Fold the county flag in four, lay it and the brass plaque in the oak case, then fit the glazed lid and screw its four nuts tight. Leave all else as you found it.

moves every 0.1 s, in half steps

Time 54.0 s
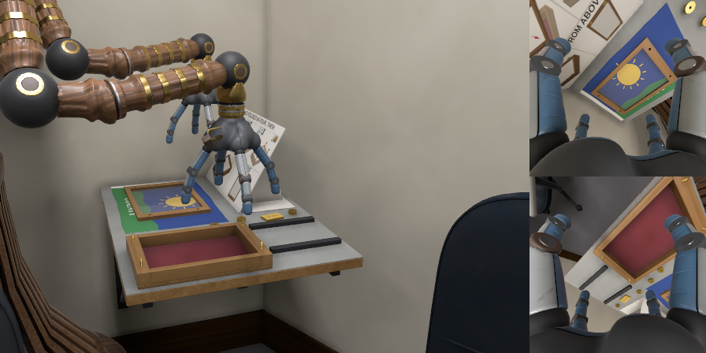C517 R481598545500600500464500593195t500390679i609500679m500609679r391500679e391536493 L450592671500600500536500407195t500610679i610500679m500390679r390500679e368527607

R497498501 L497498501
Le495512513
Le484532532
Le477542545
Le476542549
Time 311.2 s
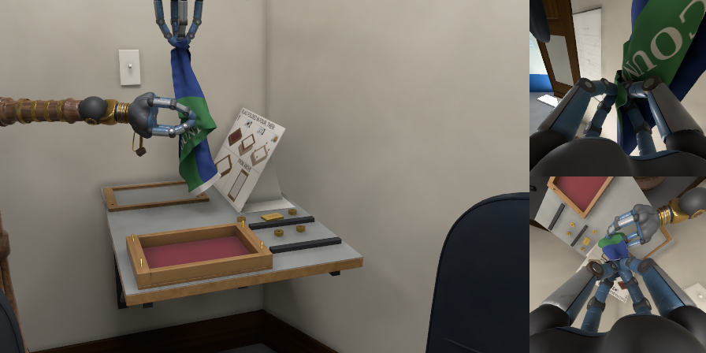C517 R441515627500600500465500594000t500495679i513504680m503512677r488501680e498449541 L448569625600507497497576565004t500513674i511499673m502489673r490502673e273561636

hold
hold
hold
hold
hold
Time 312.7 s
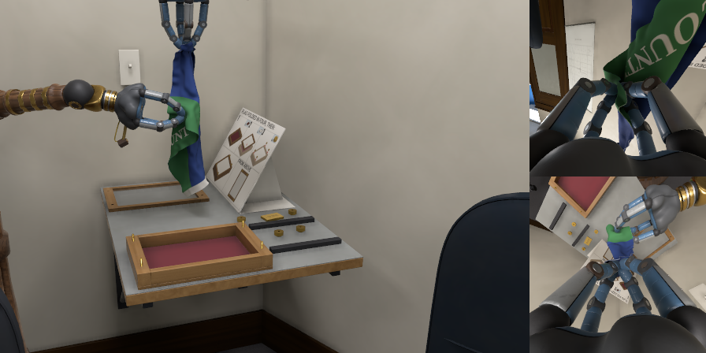C517 R445517627500600500465500594000t500495679i513504680m503512677r488501680e499451538 L439566621597523508477578558004t500513674i511499673m502489673r490502673e269559638

R513504496 L466482479495486518500
R514504498 L468482478493486519500
R514506498 L468482476493486519500e520498504
R513506496e501502491 L466482479495484518500e523500501
R513504496 L466482479495484518500
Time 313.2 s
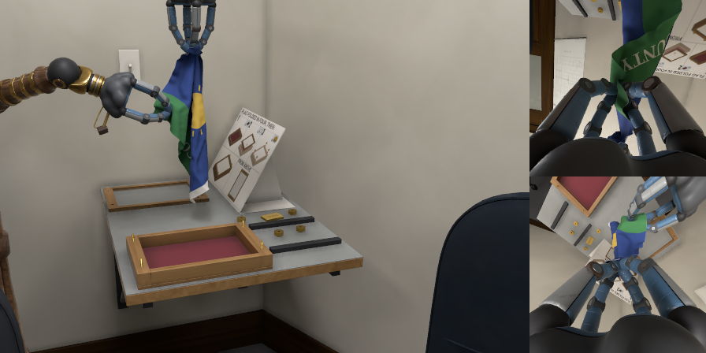C517 R450519626500600500465500594000t500495679i513504680m503512677r488501680e499453535 L430562616590539519457575550004t500513674i511499673m502489673r490502673e272559638

R513502496 L470484478495486516500
R507502496 L481490487497492509500
hold
L498498499
hold
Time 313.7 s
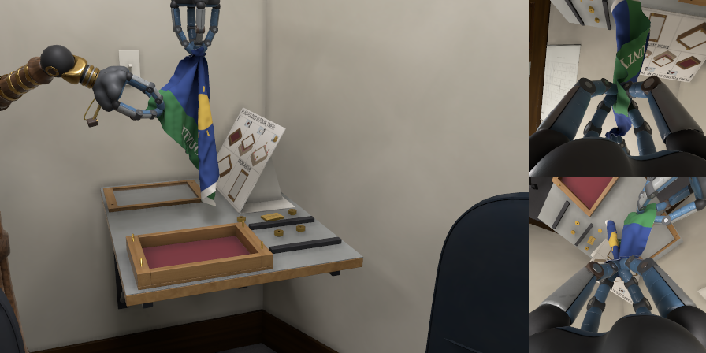C517 R452520626500600500465500594000t500495679i513504680m503512677r488501680e499454533 L426561614585546523448573545004t500513674i511499673m502489673r490502673e275559637

hold
hold
hold
hold
hold
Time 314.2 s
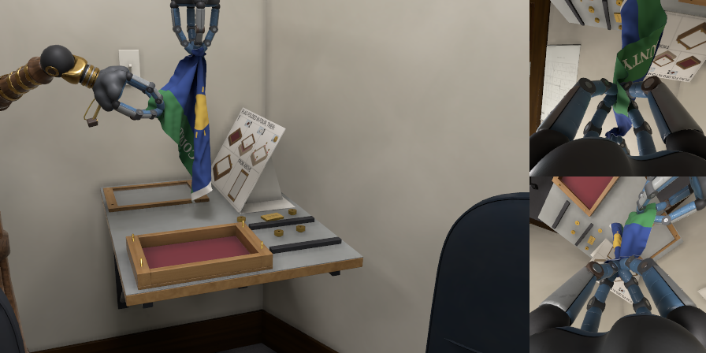C517 R452519626500600500465500594000t500495679i513504680m503512677r488501680e499454533 L426561614585546523448573545004t500513674i511499673m502489673r490502673e275560637

hold
hold
hold
hold
hold
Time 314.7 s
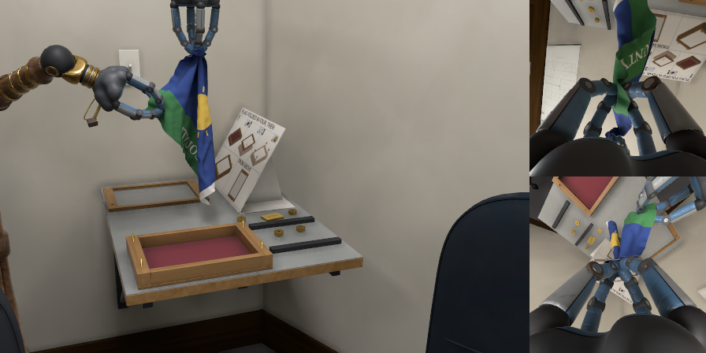C517 R452519626500600500465500594000t500495679i513504680m503512677r488501680e499454533 L426561614585546523448573545004t500513674i511499673m502489673r490502673e275560637

hold
hold
hold
hold
hold
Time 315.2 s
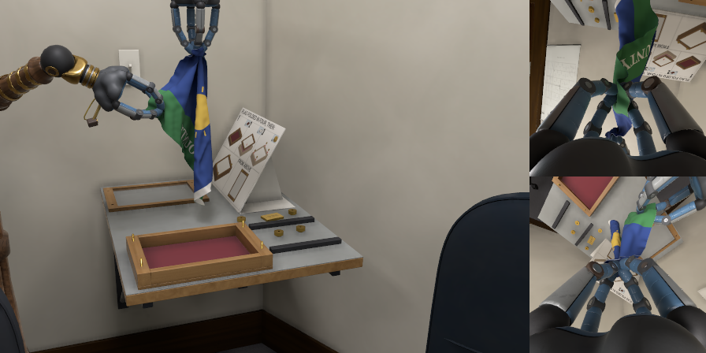C517 R452519626500600500465500594000t500495679i513504680m503512677r488501680e499454533 L426561614585546523448573545004t500513674i511499673m502489673r490502673e275560637

hold
hold
hold
hold
hold
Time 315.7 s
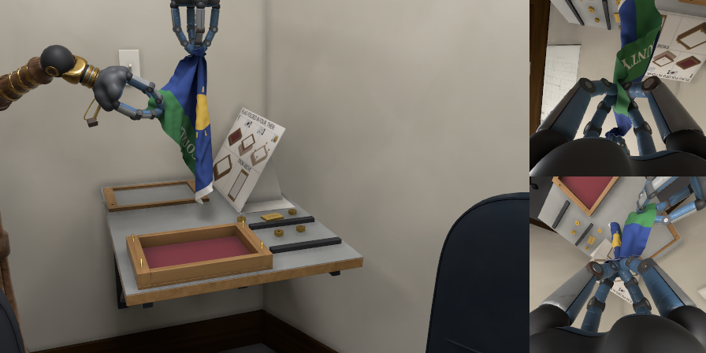C517 R452520626500600500465500594000t500495679i513504680m503512677r488501680e499454533 L426561614585546523448573545004t500513674i511499673m502489673r490502673e275560637

hold
hold
hold
hold
hold
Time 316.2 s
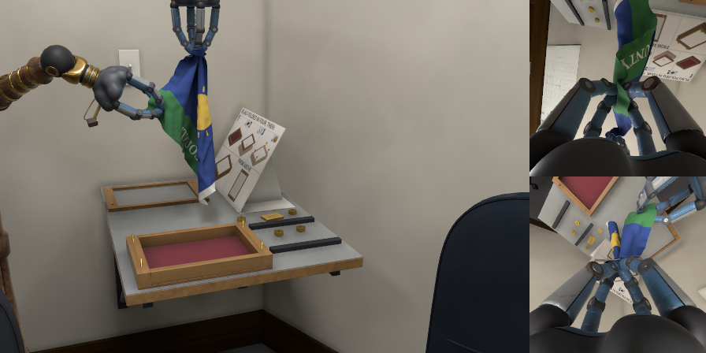C517 R452519626500600500465500594000t500495679i513504680m503512677r488501680e499454533 L426561614585546523448573545004t500513674i511499673m502489673r490502673e275560637

hold
R503498491500492500500 L490482486499498509500
R509500483500484500500 L482466474497498518500
R513500479500480500500 L479460467498498520500
R513500479500478500500 L481460464498498520500
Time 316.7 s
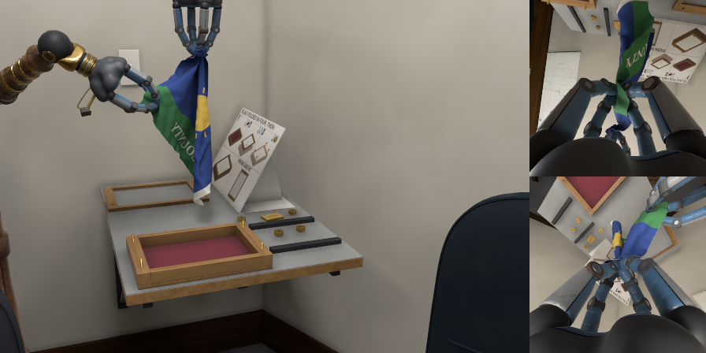C517 R454520623500600500456500590000t500495679i513504680m503512677r488501680e500455530 L423555610580555523441568543004t500513674i511499673m502489673r490502673e283557639

R511500480500478500500 L479460467498498521500
R511500480499480498500 L480460468498498521500
R511502480499480498500e499506477 L481460466498498521500e581464517
R510502478500478500500e499508475 L481460466498498521500e584460514
R511502476500478500500e498512473 L483460465496498522500e584460508
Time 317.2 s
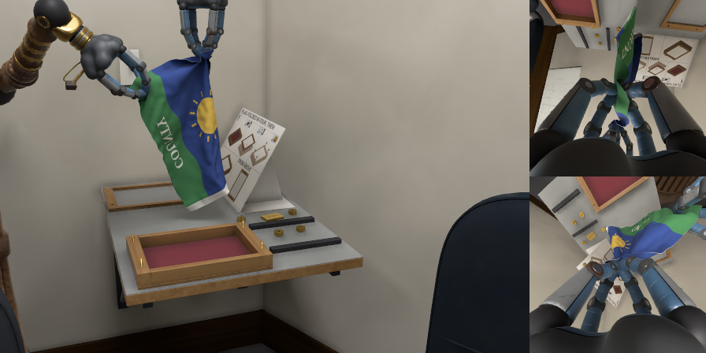C517 R458521618500600500438500579000t500495679i513504680m503512677r488501680e499458523 L418546601568570523428556541004t500513674i511499673m502489673r490502673e303549643

R511502474500478500500e498512473 L488458466496500522500
R511504474500476500500 L490460467498502520500
R511506474500476500500 L490462467498504520500e571444512
R508508472499476498500 L493462469495504518500e567428521
R508508470499476498500 L495460470495504518500e564420524
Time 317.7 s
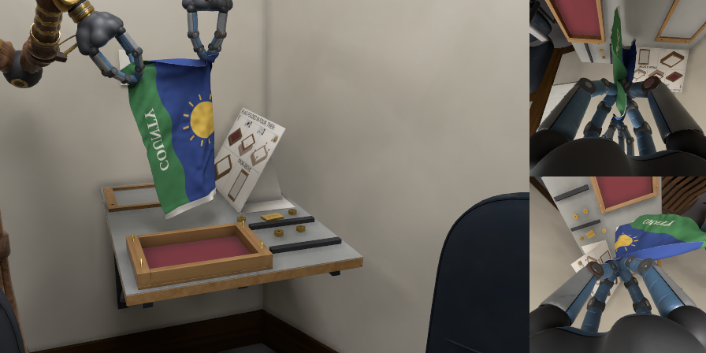C517 R462522612500600500424500565000t500495679i513504680m503512677r488501680e499461514 L416537593555581520421544541004t500513674i511499673m502489673r490502673e322535645

R510508470500476500500 L495462470497504518500e562420517
R510508470500476500500 L497462470497504518500e556424512
R509508468500476500500 L497464470495504518500e551422510
R508506472500480500500 L496466472497504518500e543424512
R503502482499488498500 L497478482497504511500e526452504
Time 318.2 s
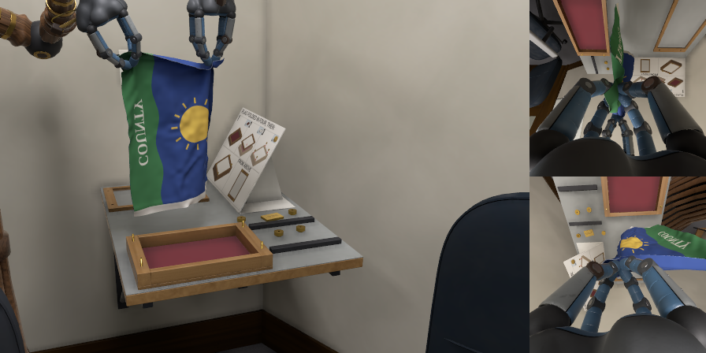C517 R465525603499600500410499544000t500495679i513504680m502512677r488501680e497466505 L415527585541590516415531543004t500513674i511499673m501489673r490502673e337514649

R498500494
hold
hold
hold
L497498497
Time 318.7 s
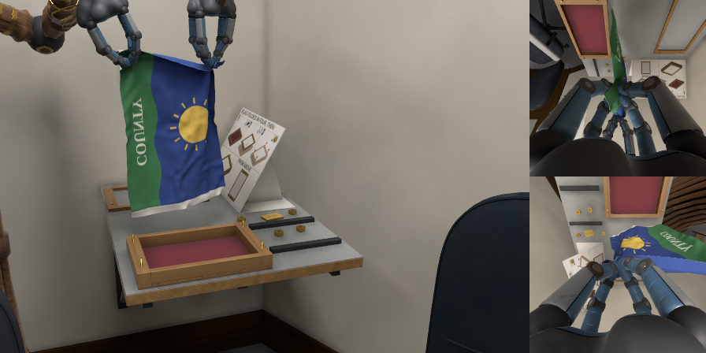C517 R465526603500600499409500542000t500495678i511502679m503513677r488501680e497466505 L415526584539591514415529544004t500513674i511499673m501489673r490502673e338513649

hold
hold
hold
hold
hold
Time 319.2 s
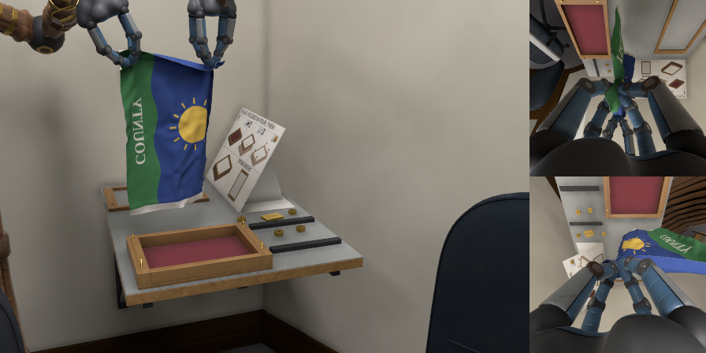C517 R465526603500600500409500542000t500495678i511502679m503513677r488501680e497466505 L415526584539591514415529544004t500513674i511499673m501489673r490502673e338513649

hold
hold
hold
hold
hold
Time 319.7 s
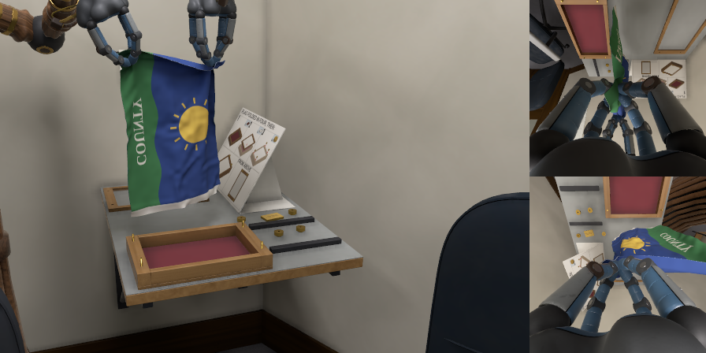C517 R465526603500600500409500542000t500495678i511502679m503513677r488501680e497466505 L415526584539591514415529544004t500513674i511499673m501489673r490502673e338513649

hold
hold
hold
hold
hold
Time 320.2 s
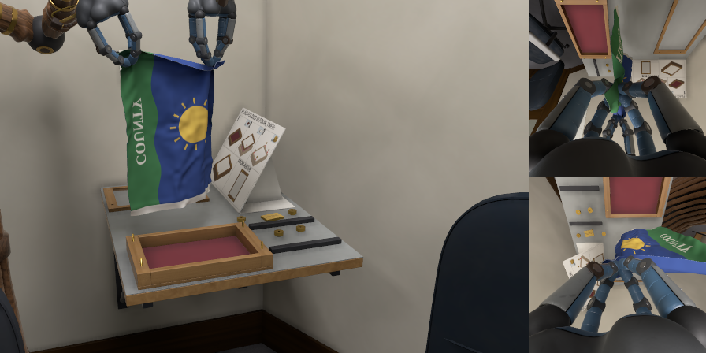C517 R465526603500600499409500542000t500495678i511502679m503513677r488501680e497466505 L415526584539591514415529544004t500513674i511499673m501489673r490502673e338513649

hold
hold
hold
hold
hold
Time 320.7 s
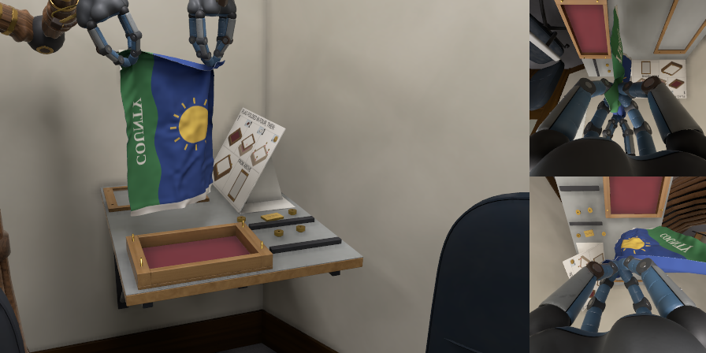C517 R465526603500600499409500542000t500495678i511502679m503513677r488501680e497466505 L415526584539591514415529544004t500513674i511499673m501489673r490502673e338513649

hold
hold
hold
hold
hold
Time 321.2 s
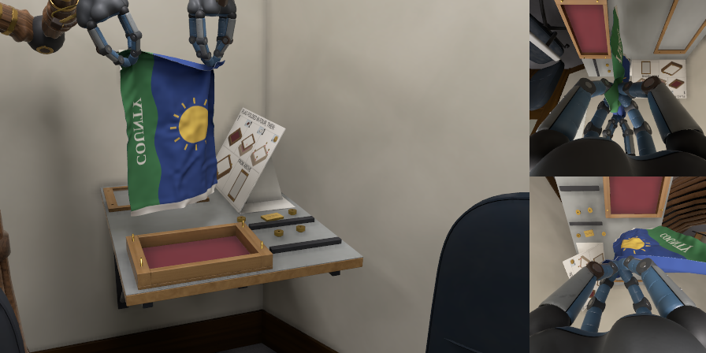C517 R465526603500600500409500542000t500495678i511502679m503513677r488501680e497466505 L415526584539591514415529544004t500513674i511499673m501489673r490502673e338513649

hold
hold
hold
hold
hold
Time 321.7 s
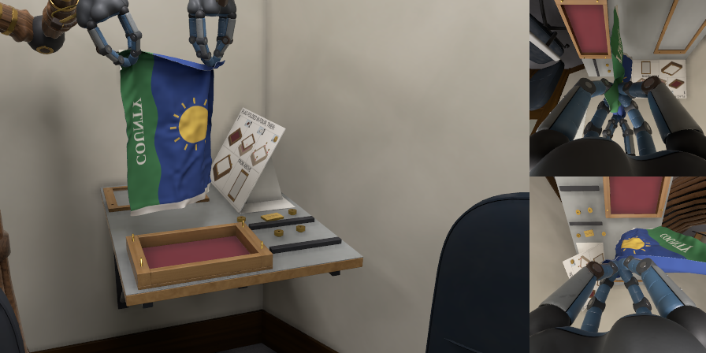C517 R465526603500600500409500542000t500495678i511502679m503513677r488501680e497466505 L415526584539591514415529544004t500513674i511499673m501489673r490502673e338513649

hold
hold
hold
hold
hold
hold
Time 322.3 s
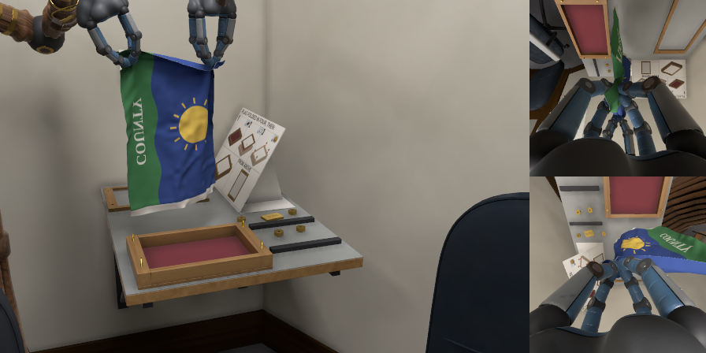C517 R465526603500600499409500542000t500495678i511502679m503513677r488501680e497466505 L415526584539591514415529544004t500513674i511499673m501489673r490502673e338513649

R495498504502514499500 L494498502e495490510
R494498508502528499500 L492498507e489482518
R495498510500534500500 L490498509e487480519
R495498512500536500500 L488496510e487478519
R495498510500534500500 L490496507e489478518
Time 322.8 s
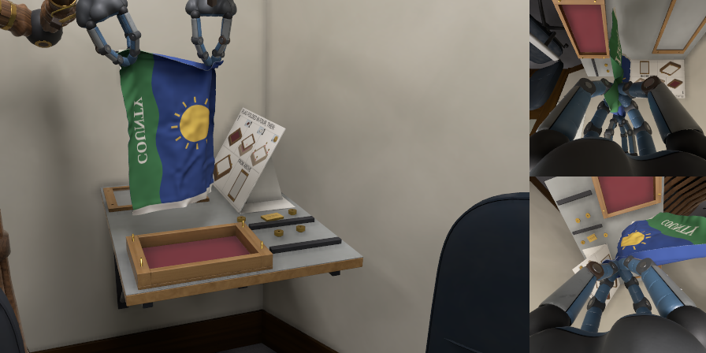C517 R465526606500600500424500565000t500495678i511502679m503513677r488501680e497464507 L414526587539591515415529544004t500512674i510499673m501489674r490502673e335508653

R496498507500534500500 L490498507e487478519
R497498509500534500500 L490498507e487474519
R495498510501534498500 L490498507499500498500e483476520
R495498510501536498500 L490498507t500487492m499520486r519498487e484478517
R497498509500536500500 L489496505e486478517
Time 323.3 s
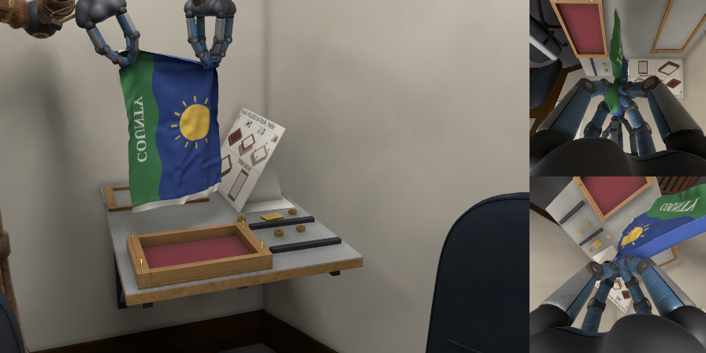C517 R464526608500600500449500586000t500496678i512501679m504512677r489502680e498462510 L413526590540591515415530543004t500512674i510499673m501488674r490502673e331502658

R497498511500534500500 L488496508e484478517
R497498511502534499500 L488498508i480501487e486476515
R497496511501536498500 L489498505m499521486e488472514
R499498509501536498500 L489498505r520499487e486474515
R497498509500534500500m495473481 L488496508e484476515
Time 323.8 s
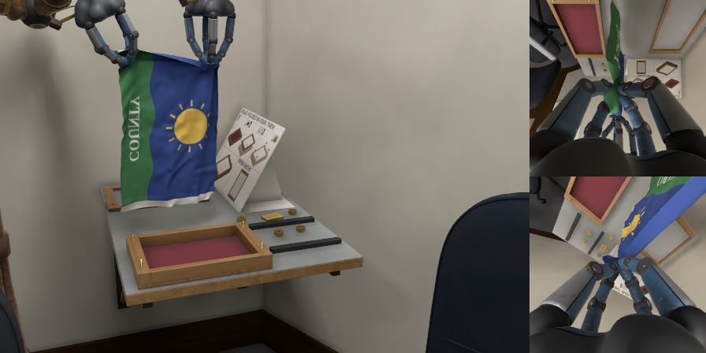C517 R463526611500600500476500597000t500496678i512500679m505512677r489502680e498459514 L411526592540591515415530543004t500512675i510499673m501488674r490501673e328495663

R497498509500532500500 L487498506e485476513
R498498507501520498500 L490498503502502499500r520499486
hold
hold
hold
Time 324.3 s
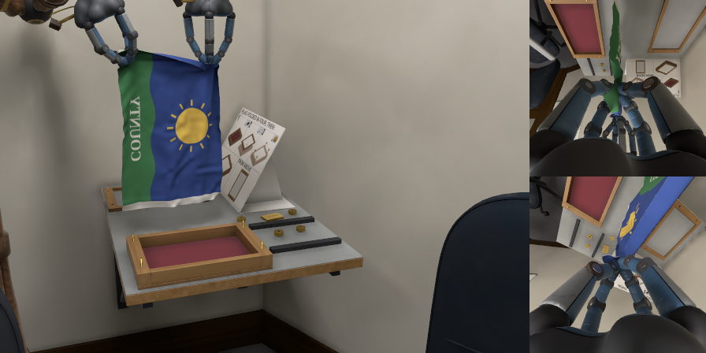C517 R463526613500600500490500600000t500495679i512500679m505512677r489502680e498458515 L411526594540590515415530544004t500512675i510499673m501488674r490501674e326492664

hold
hold
hold
hold
hold
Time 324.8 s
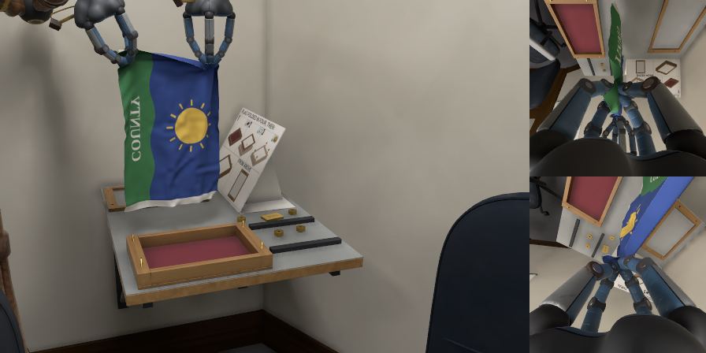C517 R463526613500600500490500600000t500495679i512500679m505512677r489502680e498459515 L411526594540590515415530544004t500512675i510499673m501488674r490501674e326492664

hold
hold
hold
hold
hold
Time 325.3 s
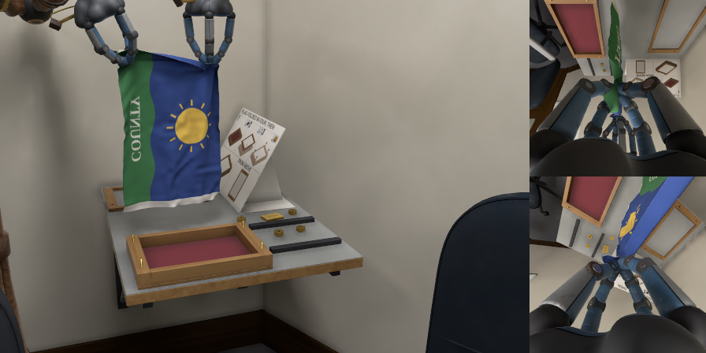C517 R463526613500600500490500600000t500495679i512500679m505512677r489502680e498459515 L411526594540590515415530544004t500512675i510499673m501488674r490501674e326492664

hold
hold
hold
hold
hold
hold
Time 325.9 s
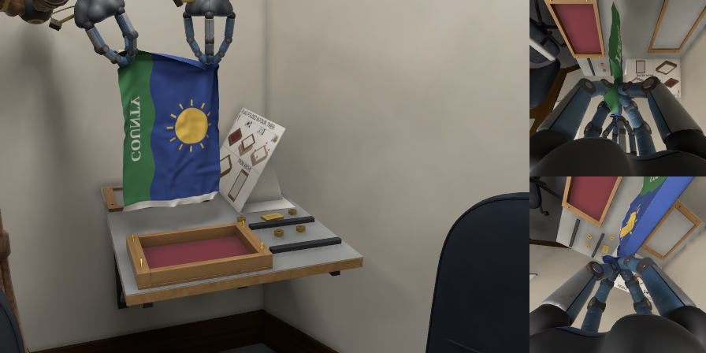C517 R463526613500600500490500600000t500495679i512500679m505512677r489502680e498459515 L411526594540590515415530544004t500512675i510499673m501488674r490501674e326492664

hold
hold
hold
hold
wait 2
R508500477500502500500 L500498473e519474494
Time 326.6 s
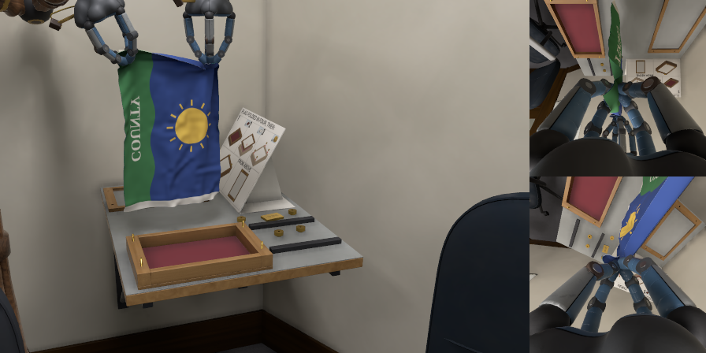C517 R463526613500600500490500600000t500495679i512500679m505512677r489502680e498459515 L411526594540590515415530544004t500512675i510499673m501488674r490501674e326492664

R517502453 L510502449e540456486
R523504439 L514502437500500500500e548452479
R523504439 L516502435e547446477
R522504441 L515502439e545460476
R519504446 L512502442e548484466
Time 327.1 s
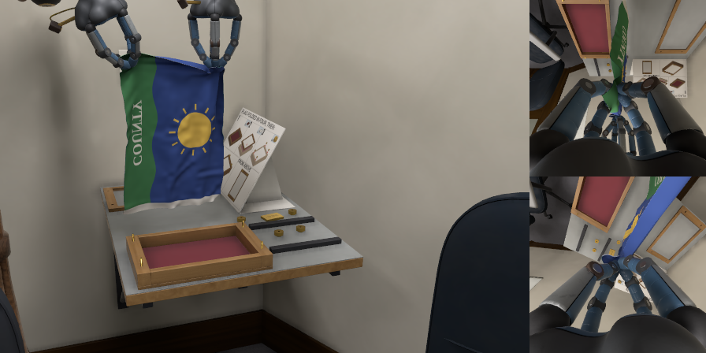C517 R468527599499600500491500600000t500495679i512500679m505512676r489502680e494461498 L416527579540590515415530544004t500512675i510499673m501488674r490501674e338479659

R496498501 L496498501500500500500
hold
Lt500487491
hold
hold
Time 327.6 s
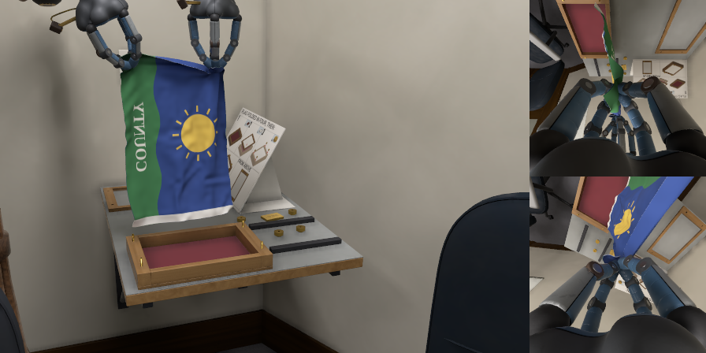C517 R467527600500600500491500600000t500495679i512500679m505512677r489502680e495461499 L416527581540591515415530544004t500512675i510499673m501488674r490501674e338479659

L497498489
hold
hold
R497498503500500500500
hold
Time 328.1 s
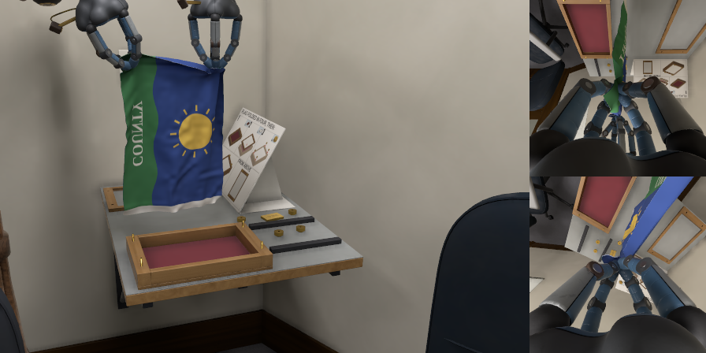C517 R468527599499600500491500600000t500495679i512500679m505512677r489502680e495461499 L416527580540591516415530544004t500512675i510499673m501488674r490501674e338479659

hold
hold
hold
hold
hold
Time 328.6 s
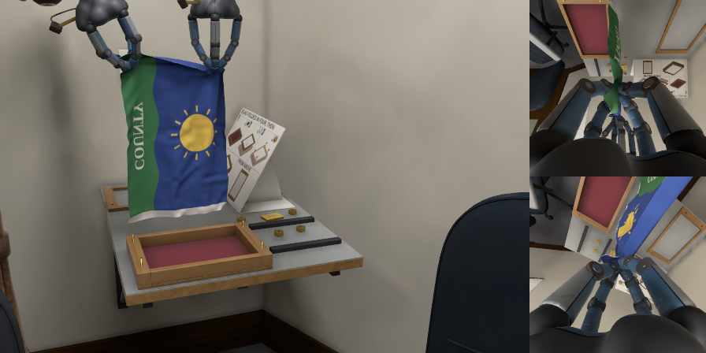C517 R467527599499600500491500600000t500495679i512500679m505512677r489502680e495461498 L416527580540591515415530544004t500512675i510499673m501488674r490502674e338479659

hold
hold
hold
hold
hold
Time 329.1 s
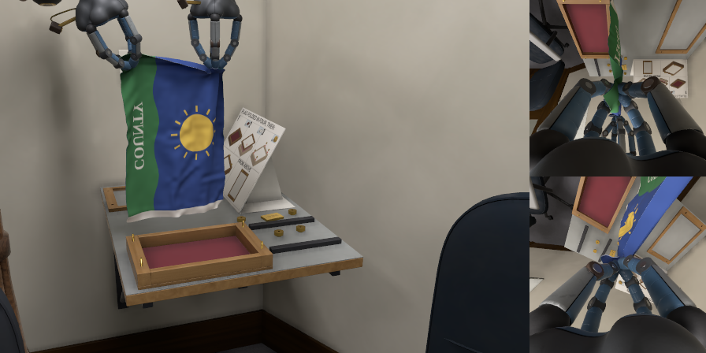C517 R467527599499600500491500600000t500495678i512500679m505512677r489502680e495461499 L416527580540591515415530544004t500512675i510499673m501488674r490502674e338479659

hold
hold
hold
hold
hold
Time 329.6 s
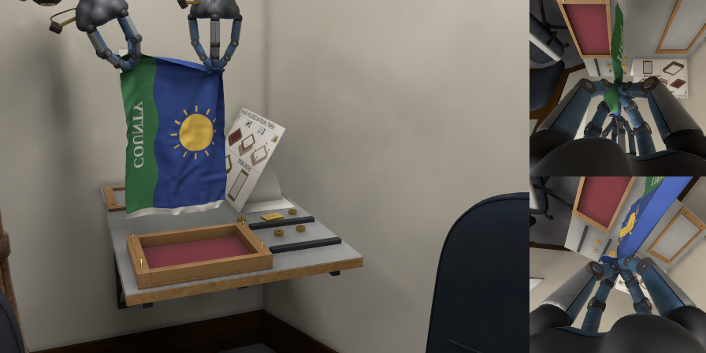C517 R467527599499600500491500600000t500495678i512500679m505512677r489502680e495461499 L416527580540591515415530544004t500512675i510499673m501488674r490502674e338479659

hold
hold
hold
hold
hold
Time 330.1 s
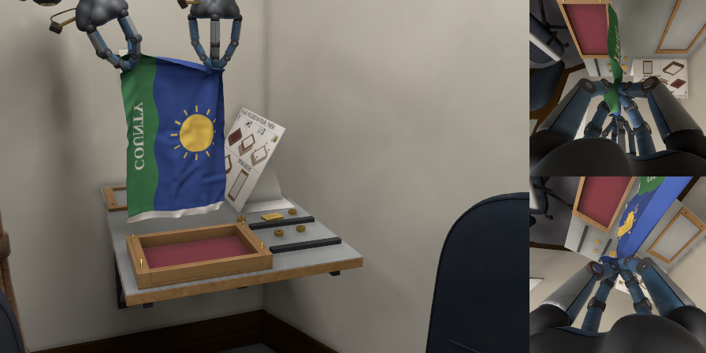C517 R467527599499600500491500600000t500495678i512500679m505512677r489502680e495461499 L416527580540591515415530544004t500512675i510499673m501488674r490502674e338479659

hold
hold
hold
hold
hold
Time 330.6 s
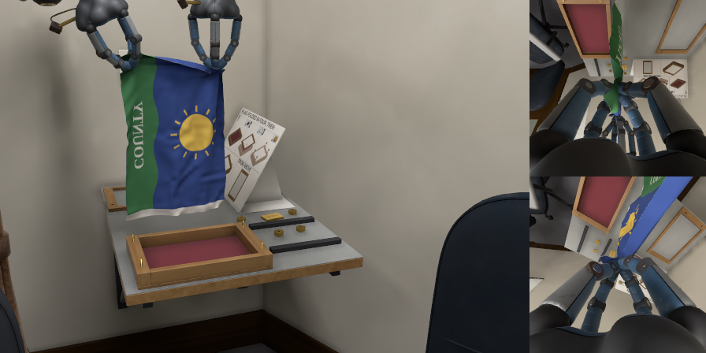C517 R467527599499600500491500600000t500495678i512500679m505512677r489502680e495461499 L416527580540591515415530544004t500512675i510499673m501488674r490502674e338479659

hold
hold
hold
hold
hold
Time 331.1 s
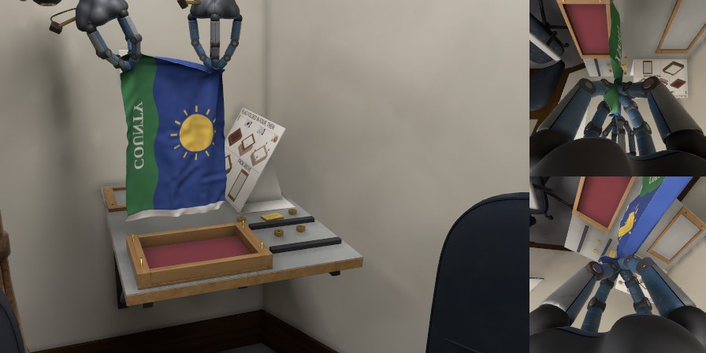C517 R467527599499600500491500600000t500495678i512500679m505512677r489502680e495461499 L416527580540591515415530544004t500512675i510499673m501488674r490502674e338479659

hold
hold
hold
hold
hold
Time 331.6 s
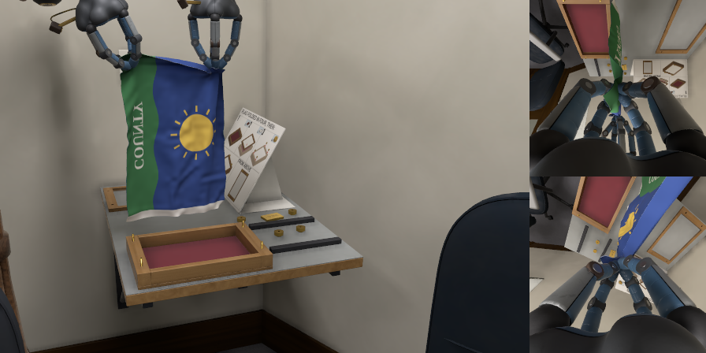C517 R467527599499600500491500600000t500495678i512500679m505512677r489502680e495461499 L416527580540591515415530544004t500512675i510499673m501488674r490502674e338479659

hold
hold
hold
hold
hold
R498518499 L494518495496500507500
